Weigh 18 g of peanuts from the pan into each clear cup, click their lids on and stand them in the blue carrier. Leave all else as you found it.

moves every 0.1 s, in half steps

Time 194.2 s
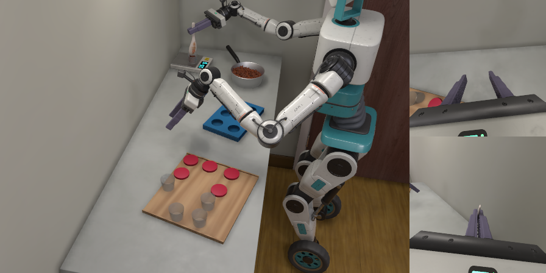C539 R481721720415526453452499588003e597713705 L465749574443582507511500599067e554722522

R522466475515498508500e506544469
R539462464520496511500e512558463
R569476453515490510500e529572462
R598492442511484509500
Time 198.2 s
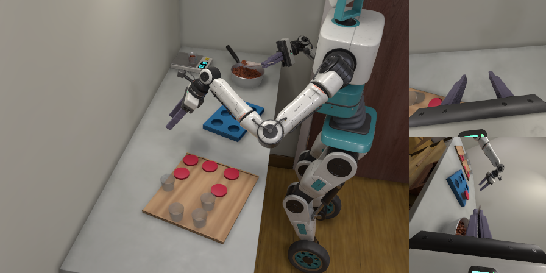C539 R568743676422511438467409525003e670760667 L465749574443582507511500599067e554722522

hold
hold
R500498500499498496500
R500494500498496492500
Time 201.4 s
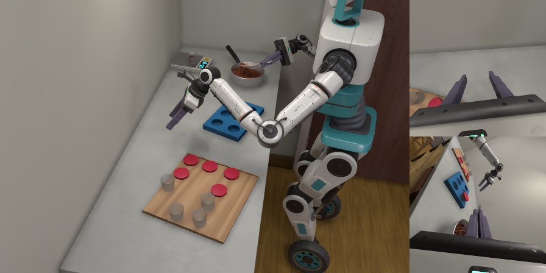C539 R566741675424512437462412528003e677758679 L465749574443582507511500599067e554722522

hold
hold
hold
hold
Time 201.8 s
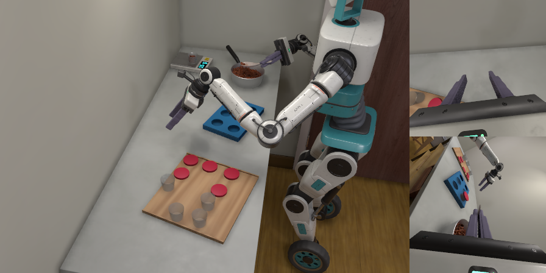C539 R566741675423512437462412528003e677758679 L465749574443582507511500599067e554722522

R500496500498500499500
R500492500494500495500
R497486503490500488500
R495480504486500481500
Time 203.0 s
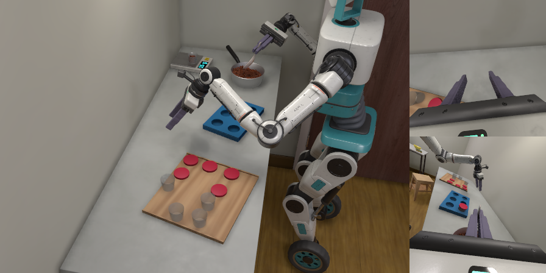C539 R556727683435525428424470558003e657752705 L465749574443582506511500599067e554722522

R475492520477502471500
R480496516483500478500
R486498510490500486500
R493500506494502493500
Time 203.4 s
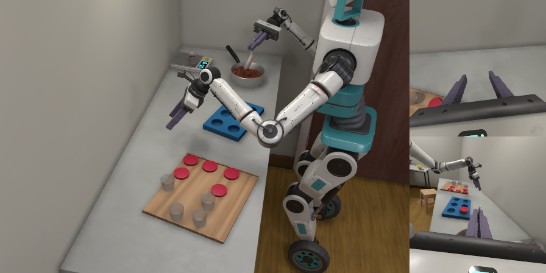C539 R552726686440526424421491560003e650749710 L465749574443582506511500599067e554722522

R499500498500502500500
R505500490506500505500
R515502479510500514500
R521504471515500523500
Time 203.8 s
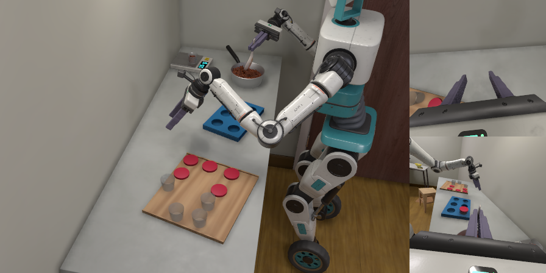C539 R553726684438526426422486560003e653750709 L465749574443582507511500599067e554722522

R521516473517498522500
R516532477513498517500
R509548487507500510500e527520463
R503558497e520516467
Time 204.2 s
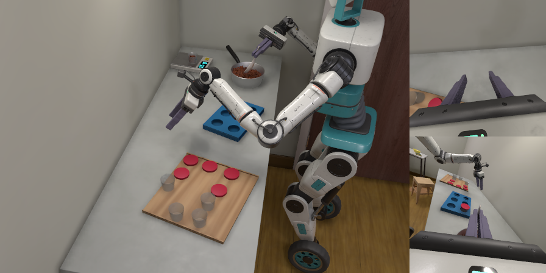C539 R557733679435524428424470558003e660754701 L465749574443582507511500599067e554722522

R498552501502500501500
R496542501503500503500
R497532503510500512500
R499524502516500520500
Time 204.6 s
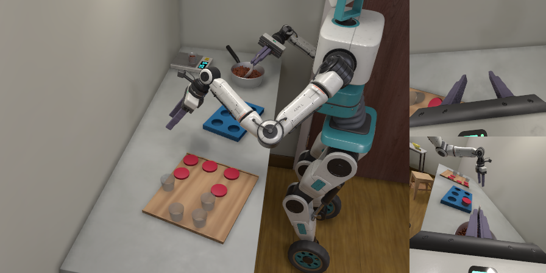C539 R556742679434523429426464557003e663756697 L465749574443582507511500599067e554722522

R507518496520500525500
R514512490522500527500
R515494487516500520500
R512472490508500512500
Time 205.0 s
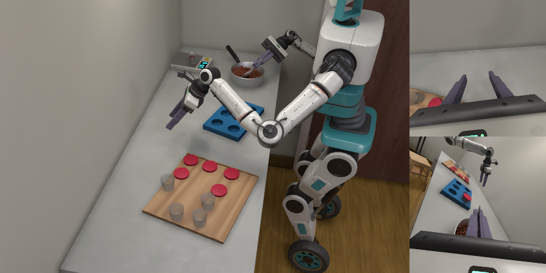C539 R558745678430522432434445551003e668757692 L465749574443582507511500599067e554722522

R508454493504500507500e497498503
R507450496504500505500e490498509
R512468492510498514500e505500494
R518494491517498524500
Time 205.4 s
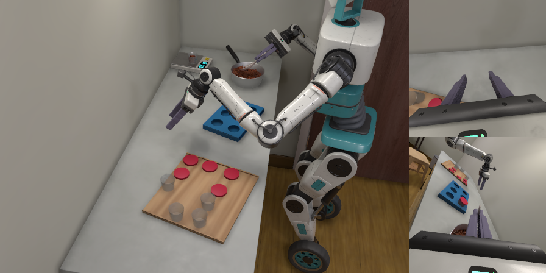C539 R560736677429520433437438548003e668757692 L465749574443582507511500599067e554722522

R522514489524500533500
R524526489527500536500
R518526491524500533500
R513524494520500525500
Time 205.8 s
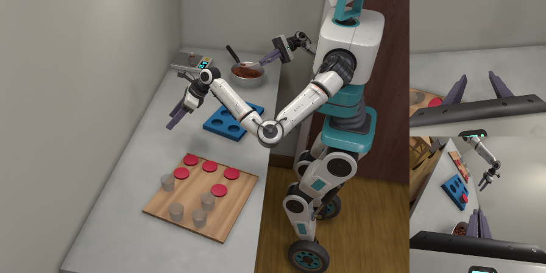C539 R565740674424514436457416533003e677758682 L465749574443582507511500599067e554722522

R508516498513500517500
R504510499507500510500
R500506500504500505500
R500502500502500501500
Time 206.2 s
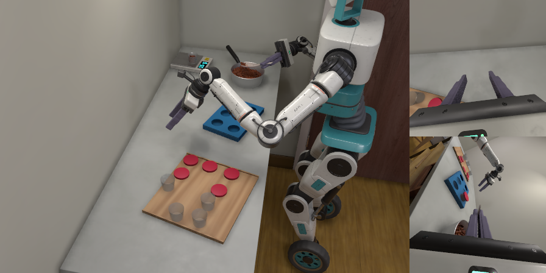C539 R566742674423511437466410527003e679758678 L465749574443582507511500599067e554722522

hold
hold
hold
hold
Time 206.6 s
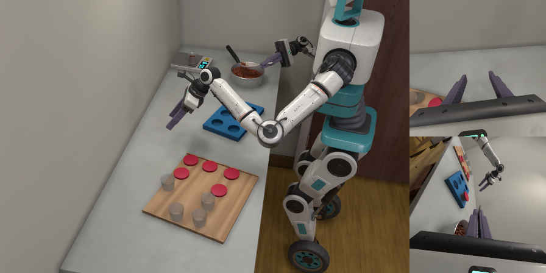C539 R566742674423511437466410526003e679758678 L465749574443582507511500599067e554722522

R490498503500502500500
R476494505500506500500
R457492509500510500500e469510494
R439490512500516500500
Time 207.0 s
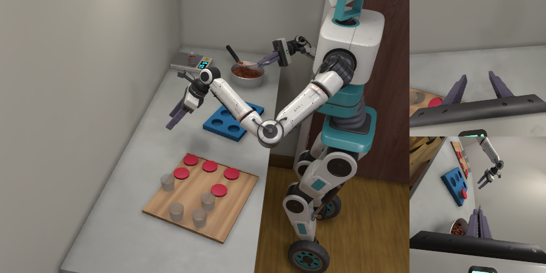C539 R561741675420511440467410528003e676759678 L465749574443582507511500599067e554722522

R420486517500520500500
R406482521500524500500
R398484523500526500500e425508486
R397488524500526500500e422504481
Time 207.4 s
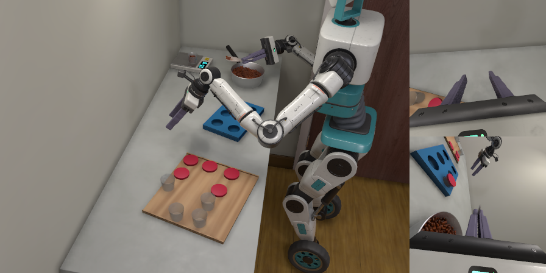C539 R544738678413511452471410532003e661761677 L465749574443582506511500599067e554722522

R397492526500526500500e421500479
R396496528500526500500
R394498529500526500500
R394502529499526498500e426486488
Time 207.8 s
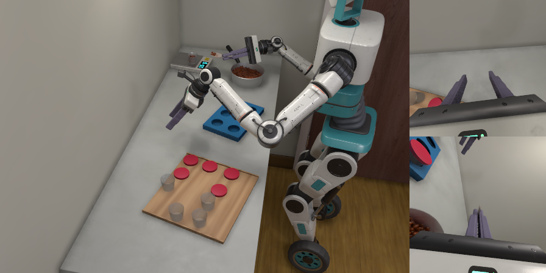C539 R521737684406511469477410537003e644760673 L465749574443582506511500599067e554722522

R394504531499528498500e432482501
R396504535499528498500e432478511
R398502536498526499500e427472499
R406498536491522498500
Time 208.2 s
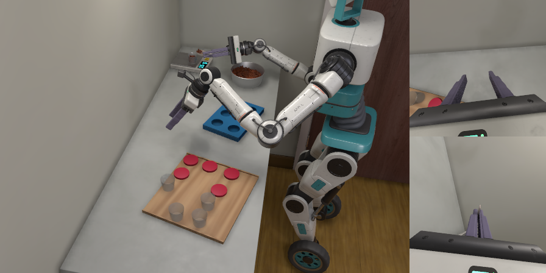C539 R495737692401511489485411543003e628755674 L465749574443582506511500599067e554722522

R436492531479516494500
R465488529466510489500
R484486530459504487500e465478516
R490484530457500488500e473480535
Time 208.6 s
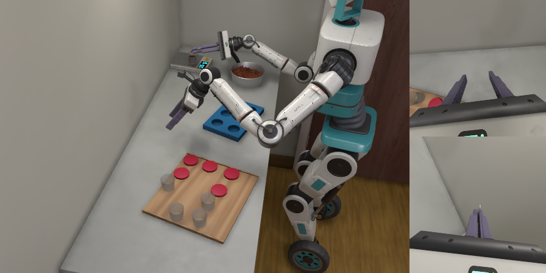C539 R485734698402516494484424563003e616749673 L465749574443582507511500599067e554722522

R493478533459500489500
R492472531462500490500
R492474529464500490500
R492476531466500491500
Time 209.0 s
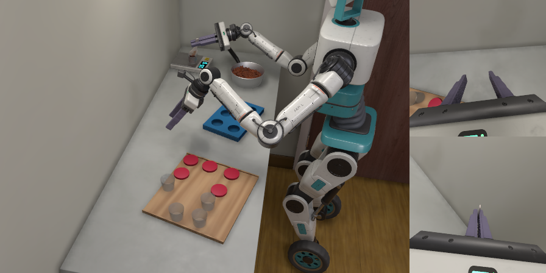C539 R483729705403522488478448582003e609743678 L465749574443582507511500599067e554722522

R492476531468500491500
R492478531470500490500
R491482532471502492500
R491484534471502492500
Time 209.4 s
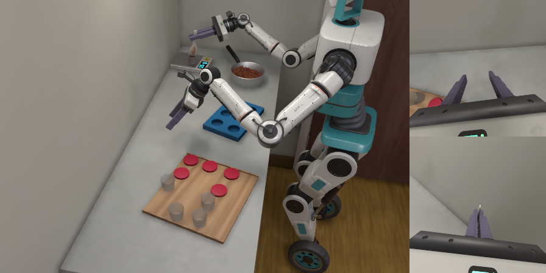C539 R482725711405525483475468591003e603736684 L465749574443582507511500599067e554722522

R492486536471500492500
R491488534471500492500
R491490528473500493500
R495492524479500494500
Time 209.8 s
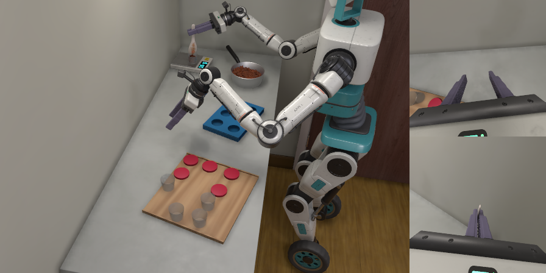C539 R480722719406526477474493596003e599728691 L465749574443582507511500599067e554722522

R497496518486500496500
R498500509493502498500
R499500504496502499500
hold
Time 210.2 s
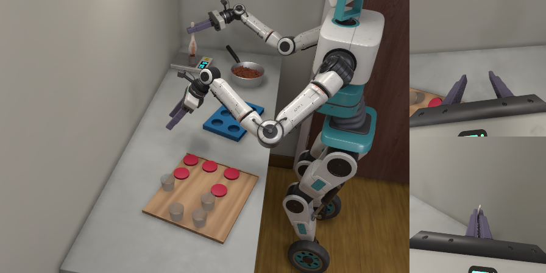C539 R479721722407526475475501597003e598726693 L465749574443582507511500599067e554722522

hold
hold
hold
hold
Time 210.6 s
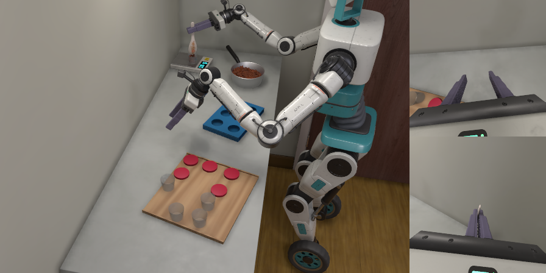C539 R479721722407526475475501597003e598726693 L465749574443582507511500599067e554722522

hold
hold
R501492496504498501500
R502484487509498504500
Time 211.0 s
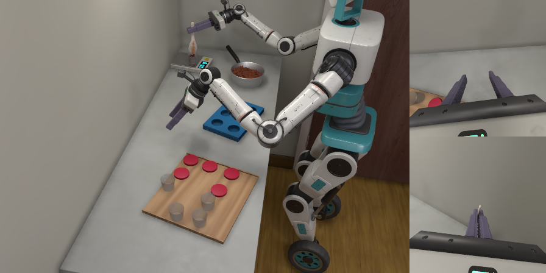C539 R479721721407526475474500597003e598726693 L465749574443582507511500599067e554722522

R510472476516498504500
R522468460521494506500
R547474440517486508500
R571490423513476509500
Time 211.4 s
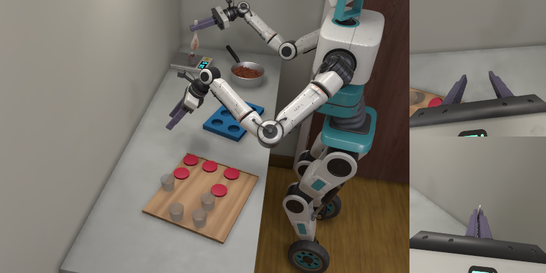C539 R485715713407525474470486594003e600731689 L465749574443582507511500599067e554722522

R586500417510470507500e536550473
R591504413508468506500
R592506415508468506500
R592506417508466506500
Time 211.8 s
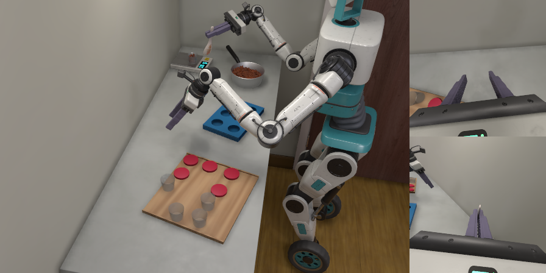C539 R502715697412523459454478586003e609742683 L465749574443582507511500599067e554722522

R595506418506466507500e539534482
R595508418506466507500e538530479
R593508421509466508500e538528481
R595508424509468508500e548528499
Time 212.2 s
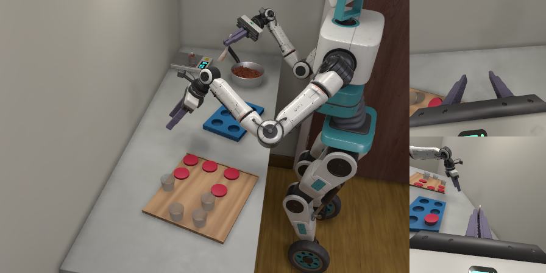C539 R525717677424522439435469569003e618749678 L465749574443582507511500599067e554722522

R595508424508468506500e557530517
R595510426508466506500e563526530
R587508433506468505500e555518525
R575506445506474505500e552514529
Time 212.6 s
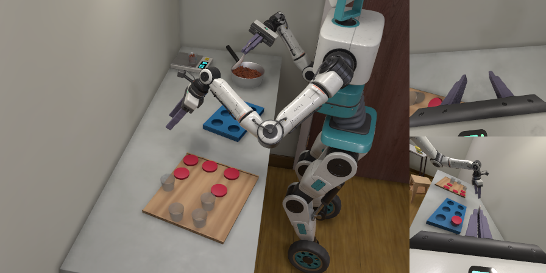C539 R545718661439523425423462551003e631755682 L465749574443582507511500599067e554722522

R555506459503480503500e538508522
R533504476501488502500
R514502490500494500500
hold
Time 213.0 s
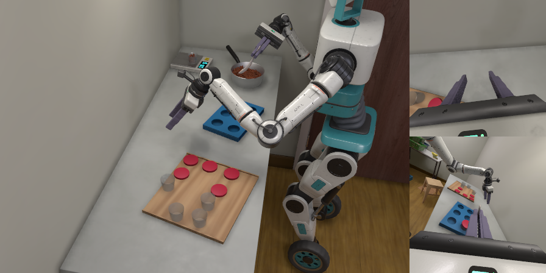C539 R553719655446524419419460543003e637757685 L465749574443582507511500599067e554722522

hold
hold
R500500500
B500500497
B500500488
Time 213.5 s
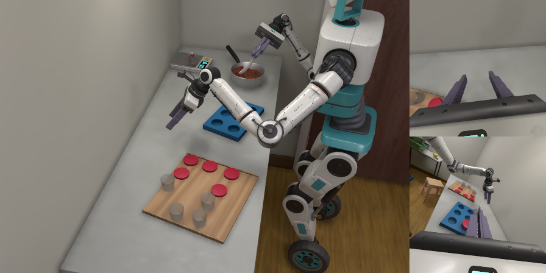C539 R553719656446524419419460543003e637756685 L465749575443582507512500599067e554722522

B500500476
R501500502 L501500502 B500500463
L499500504 B500500452
R501500502 B500500443
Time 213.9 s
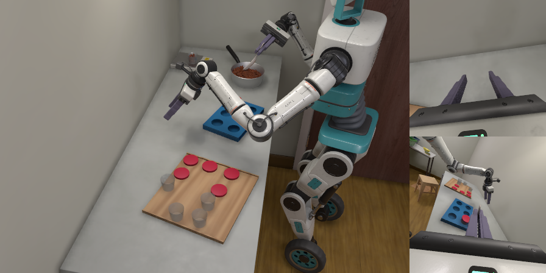C539 R558719663439524424423460550003e645756686 L463749590444582512520500598067e545722533

R501500502 B500500435
B500500430
R502500501 L501498502 B500500427
B500500425
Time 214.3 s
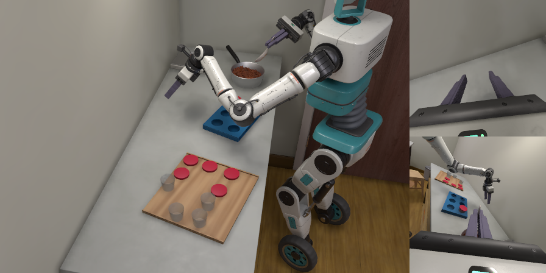C539 R573719683423524440436460566003e661756684 L463749634448582524542500591067e531722556

R500500500 B500500426
B500500430
B500500436
B500500444
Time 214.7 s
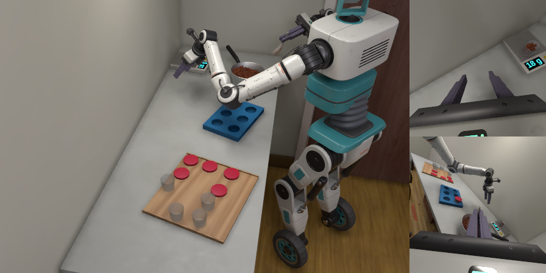C539 R589719695413524456450460577003e677756679 L472749669454582533559500581067e523722583

L499500498 B500500453
B500500464
R498500499 L499500498 B500500476
L499500498 B500500488
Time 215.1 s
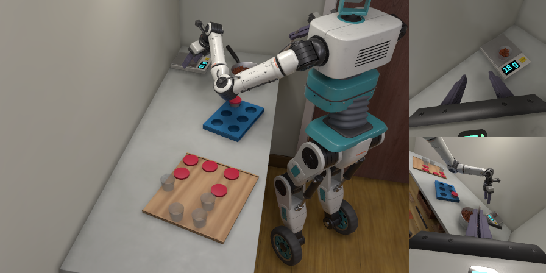C539 R601719702408524468461460583003e685756675 L481749691458582539569500573067e521722597

R498500499 L499500496
hold
hold
hold
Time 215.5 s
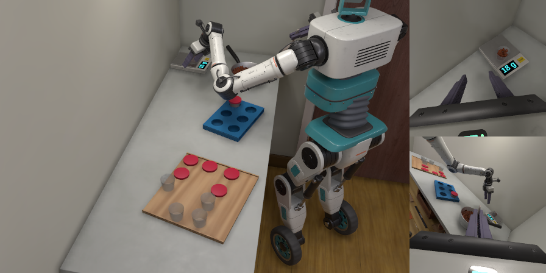C539 R602719702408524469462460583003e686756675 L482749692459582540570500572067e520722597

L500498513500502500500
L500498529500504500500
L502496556500506500500
L502492579500508500500
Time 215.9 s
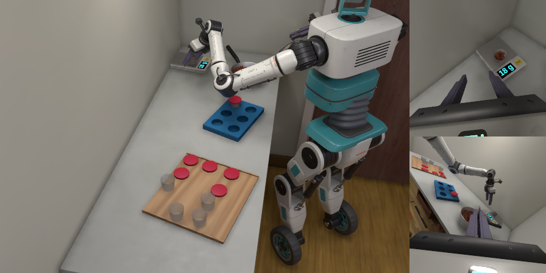C539 R602719702408524469462460583003e686756675 L482749699460582541572500570067e521722603

L503490595500512500500
L503490603500512500500
L502490599501512502500
L503490589502510501500
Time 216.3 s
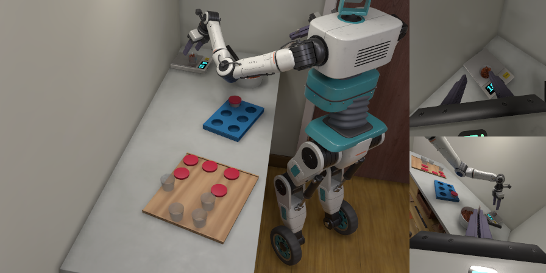C539 R602719703408524469462460583003e686756675 L483747718464583543577500564067e525716623

L501492562502508501500
L500496537
L499498517
L500498506500502500500
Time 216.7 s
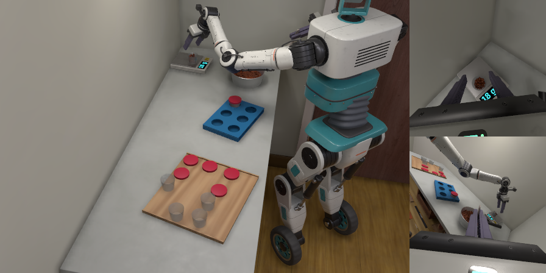C539 R602719703408524469462460583003e686756675 L483746730466582546580500560067e528712631

hold
hold
L500508500
L499518498
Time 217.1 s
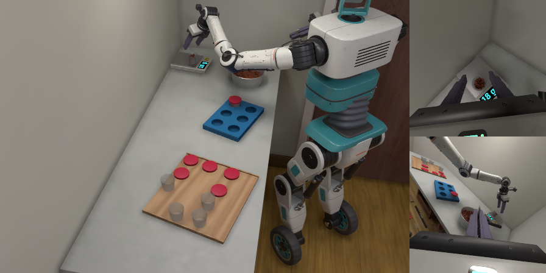C539 R602719703408524469462460583003e686756675 L483746730466582546580500560067e528712631

L499534498
L498544499
L499550498502498499500
L499550498
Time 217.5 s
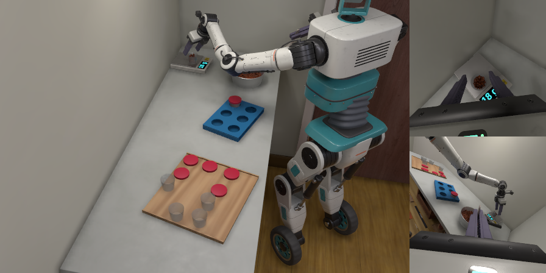C539 R602719703408524469462460583003e686756675 L483755730466582546580500560067e529716629

L498536501
L500522500e496500493
L500510500
hold
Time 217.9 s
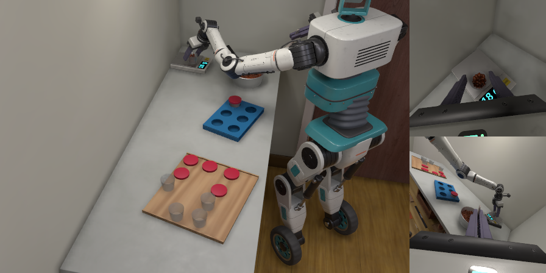C539 R602719703408524469462460583003e686756675 L482761730466582546580500560067e529717628

hold
L502500499500500500482
hold
hold
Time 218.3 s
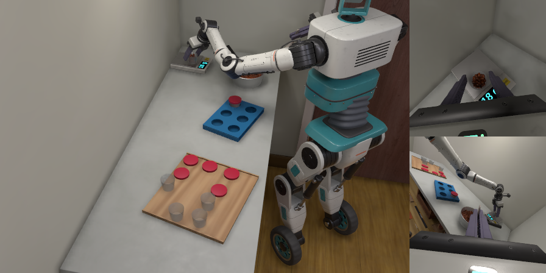C539 R602719703408524469462460583003e686756675 L483761730466582546580500560059e529717628

hold
hold
hold
L500488500
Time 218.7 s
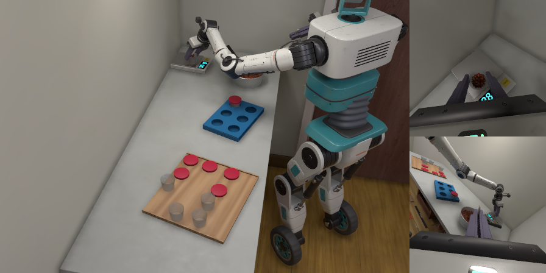C539 R602719703408524469462460583003e686756675 L483761730466582546580500560051e529717628

L502472499
L514456498500502500500
L529450492500504500500
L546460487500504500500
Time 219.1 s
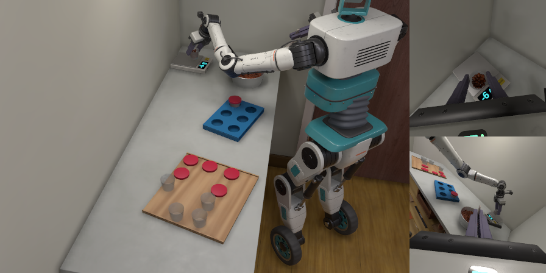C539 R602719703408524469462460583003e686756675 L486752729466582547581500559051e527715627

L560478485500506500500
L552492487
L535498492500504500500
L520502496
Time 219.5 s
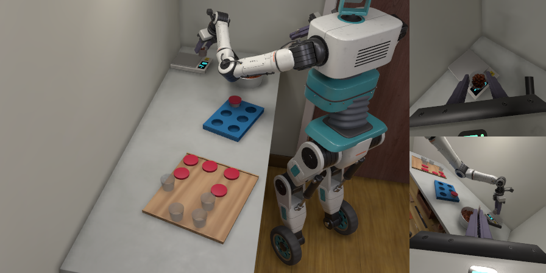C539 R602719703408524469462460583003e686756675 L496749726467581548582500557051e526718623

hold
L500500500
hold
hold
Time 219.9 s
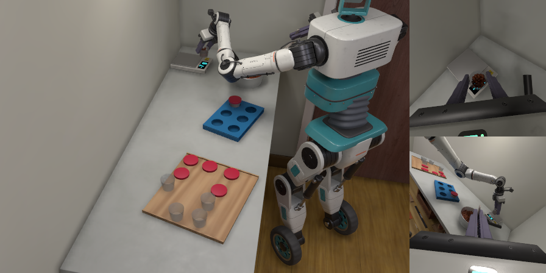C539 R602719703408524469462460583003e686756675 L497749726468582548583500556051e526718623

B500500505
B500500516
B500500529
R498500499 L497500497 B500500540
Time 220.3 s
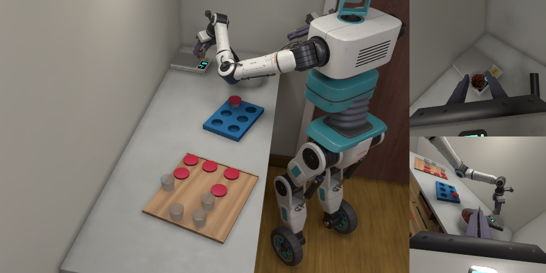C539 R597719700409524465458460582003e683756677 L492749719466582547580500560051e526718617

B500500551
B500500560
L499500498 B500500567
R499500498 B500500572
